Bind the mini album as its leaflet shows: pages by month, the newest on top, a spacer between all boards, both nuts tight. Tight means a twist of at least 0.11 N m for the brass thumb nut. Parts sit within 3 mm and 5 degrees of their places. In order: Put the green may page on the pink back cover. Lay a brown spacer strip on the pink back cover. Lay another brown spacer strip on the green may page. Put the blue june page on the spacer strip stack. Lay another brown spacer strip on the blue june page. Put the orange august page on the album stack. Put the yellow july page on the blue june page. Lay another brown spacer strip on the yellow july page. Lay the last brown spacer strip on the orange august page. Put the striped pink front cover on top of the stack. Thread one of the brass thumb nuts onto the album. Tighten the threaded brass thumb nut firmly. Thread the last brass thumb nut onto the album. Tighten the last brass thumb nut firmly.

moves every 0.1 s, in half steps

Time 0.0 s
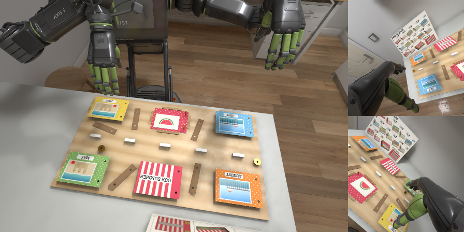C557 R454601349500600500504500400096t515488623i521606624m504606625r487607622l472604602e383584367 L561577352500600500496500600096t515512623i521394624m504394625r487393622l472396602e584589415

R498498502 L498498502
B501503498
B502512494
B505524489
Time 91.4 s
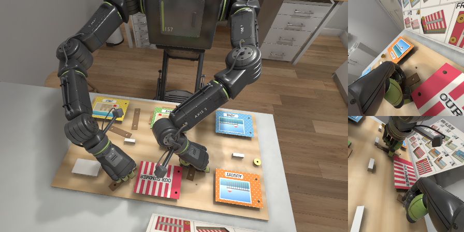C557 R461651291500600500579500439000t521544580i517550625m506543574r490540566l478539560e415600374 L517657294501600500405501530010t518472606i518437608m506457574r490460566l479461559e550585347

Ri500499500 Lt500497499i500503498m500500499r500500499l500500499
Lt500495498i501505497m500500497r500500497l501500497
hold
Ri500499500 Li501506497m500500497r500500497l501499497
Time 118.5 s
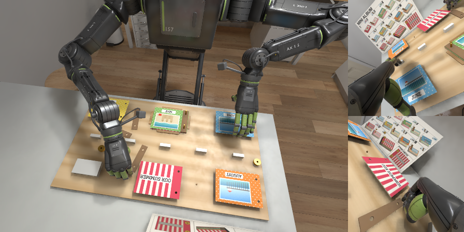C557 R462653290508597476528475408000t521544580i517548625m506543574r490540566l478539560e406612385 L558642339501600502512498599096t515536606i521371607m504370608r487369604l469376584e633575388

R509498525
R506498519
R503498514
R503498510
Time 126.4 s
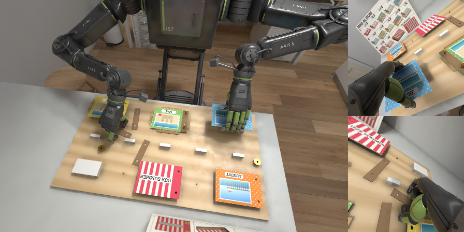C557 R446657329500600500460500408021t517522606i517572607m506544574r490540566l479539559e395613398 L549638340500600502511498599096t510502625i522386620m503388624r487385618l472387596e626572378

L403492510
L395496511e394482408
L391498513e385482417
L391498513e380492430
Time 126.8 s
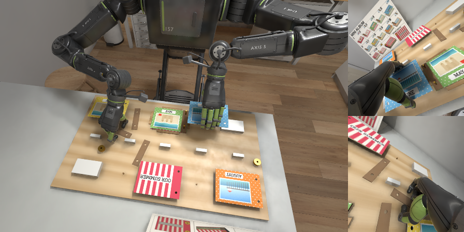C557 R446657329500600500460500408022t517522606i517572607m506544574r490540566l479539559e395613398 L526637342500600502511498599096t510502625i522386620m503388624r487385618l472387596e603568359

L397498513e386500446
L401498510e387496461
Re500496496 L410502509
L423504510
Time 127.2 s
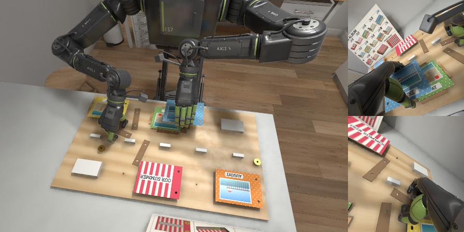C557 R446657329500600500460500408022t517522606i517572607m506544574r490540566l479539559e394612398 L504638345501600502511498599096t510502625i522386620m503388624r487385618l472387596e578567349

L441514508
L456526505
L476530502
L490526501
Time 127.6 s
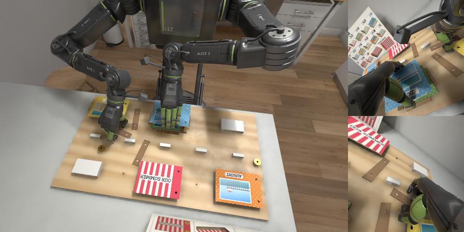C557 R446657329500600500460500408022t517522606i517572607m506544574r490540566l479539559e394612398 L493643346500600502511498599096t510502625i522386620m503388624r487385618l472387596e567572347

L498514502
L502504502
hold
hold
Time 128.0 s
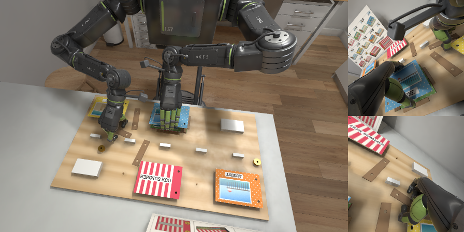C557 R446657329501600500460500408022t517522606i517572607m506544574r490540566l479539559e394612398 L493645346500600502511498599096t510502625i522386620m503388624r487385618l472387596e566573347

hold
hold
L504496502
L506496501
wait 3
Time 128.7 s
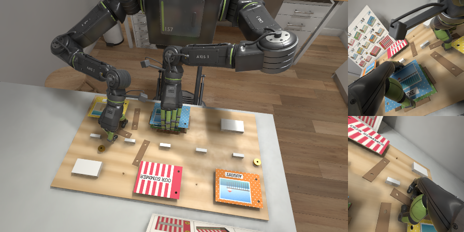C557 R446657329501600500460500408022t517522606i517572607m506544574r490540566l479539559e394612398 L493645346500600502511498599096t510502625i522386620m503388624r487385618l472387596e567573347

L500500504502500504500
L499502506505498508500
L500502504
L502502502
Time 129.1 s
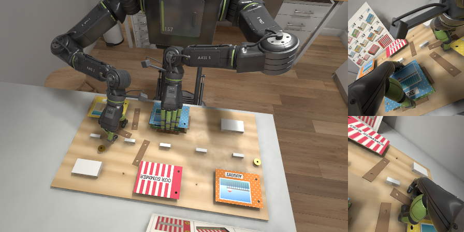C557 R446657329501600500460500408022t517522606i517572607m506544574r490540566l479539559e394612398 L493646346497600504510496599096t510502625i522386620m503388624r487385618l472387596e568574347

hold
hold
hold
L502500502498500502500
L500502502
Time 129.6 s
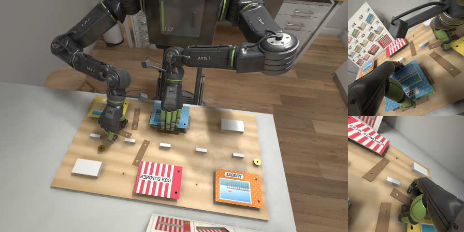C557 R446657329501600500460500408022t517522606i517572607m506544574r490540566l479539559e394612398 L493646346496600503510497599096t510502625i522386620m503388624r487385618l472387596e568575347

L502504502
L502504502
L502506502
L502506502
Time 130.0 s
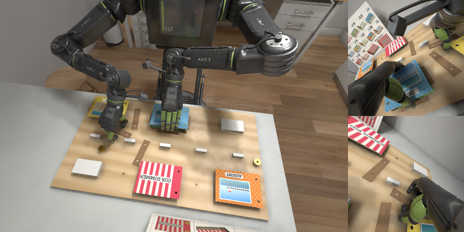C557 R446657329501600500460500408022t517522606i517572607m506544574r490540566l479539559e394612398 L493648346496600503510497599096t510502625i522386620m503388624r487385618l472387596e568576347

L502512502
L500518502
L500512502
hold
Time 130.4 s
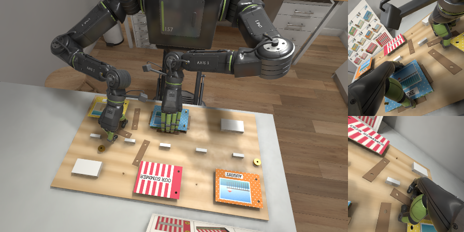C557 R446657329501600500460500408022t517522606i517572607m506544574r490540566l479539559e394612398 L493651346496600503510497599096t510502625i522386620m503388624r487385618l472387596e567578346

Lt498491501i500502501m501501501r500501501
Lt497491501i501502501r499502502
Lt497493501r499502501
Lt500498500i500501500m500501500r500502500
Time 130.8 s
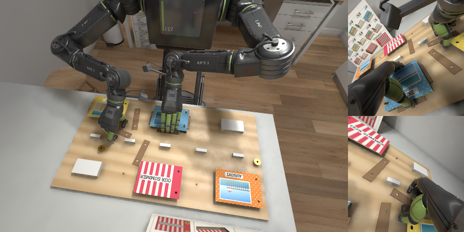C557 R446657329501600500460500408022t517522606i517572607m506544574r490540566l479539559e394612398 L493651347496600503510497599096t508502625i522385620m504387624r486384619l472387596e567578346

L502496500t502502499i499499499m499500499r501500499l500499499
Lt502504499i499497498m499497498r501498498l500497497
L502494500t501506497i500495496m500495496r500496497l500495495e502490500
L502492498t502514494i500495496m500493494r500495496
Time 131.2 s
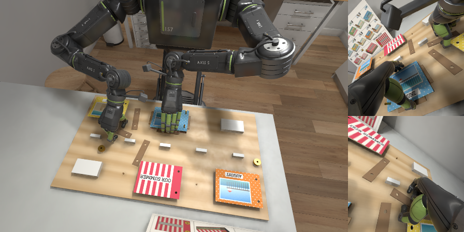C557 R446657329501600500460500408022t517522606i517572607m506544574r490540566l479539559e394612398 L493650346496600503510497599096t510506624i521382617m503384622r487382616l473387596e567577346

L502488498t503515494i500499499m501496496r500498497l499497497
L502480498t503513495m500499498r500500499l499499499
L502470498t502508497i499502501
L502458498m500501500
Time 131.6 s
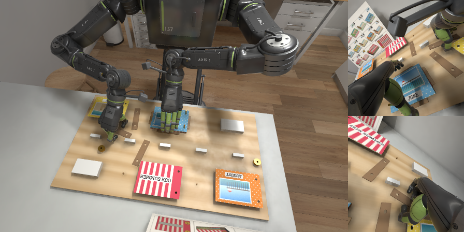C557 R446657329501600500460500408022t517522606i517572607m506544574r490540566l479539559e394612398 L493646345496600503510497599096t513522617i521381616m504381618r487381614l472387596e568575347

L508450495t502502499i500501501
L525454473
L545464451e560476512
L558480436t500501500e574482516
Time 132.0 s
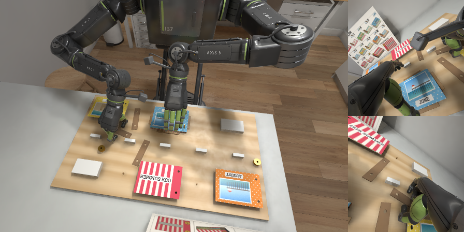C557 R446657329501600500460500408022t517522606i517572607m506544574r490540566l479539559e394612398 L498637339496600503510497599096t515523616i521382617m504382618r487381614l472387596e576569348

L567492427498502500500
L569498426498502498500
L567496425
L567498425e552502521
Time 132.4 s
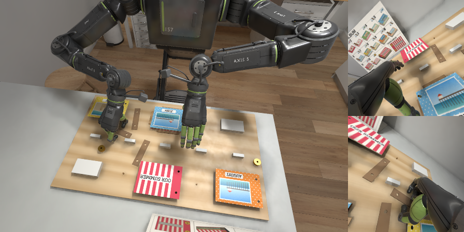C557 R446657329500600500460500408022t517522606i517572607m506544574r490540566l479539559e394612398 L512636322497600503511498599096t515524617i521382617m504382618r487381614l472387596e592569353

L569500424500498498500r500501500
L569498424
L567500425498500498500
L567498425
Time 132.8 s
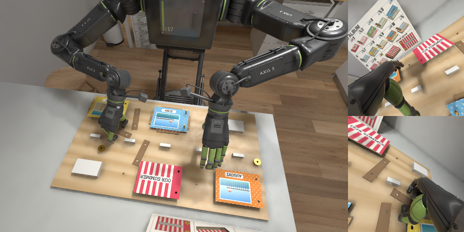C557 R446657329500600500460500408022t517522606i517572607m506544574r490540566l479539559e394612398 L527637305498600503511497599096t515524617i521382617m504382618r487382614l472387596e601571357

L567498427498500498500e521502512
L563498431e513504507
L557498434e506506503
L552500440498500498500
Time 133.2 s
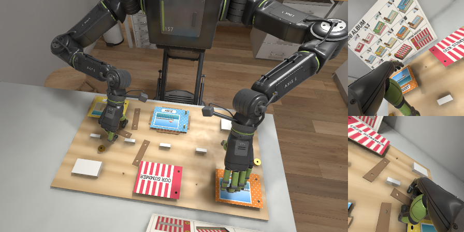C557 R446657329500600500460500408022t517522606i517572607m506544574r490540566l479539559e394612398 L540637289499600503511497599096t515524617i521382617m504382618r487382614l472387596e605572359

L545504451
L536512462
L529520471
L514524482
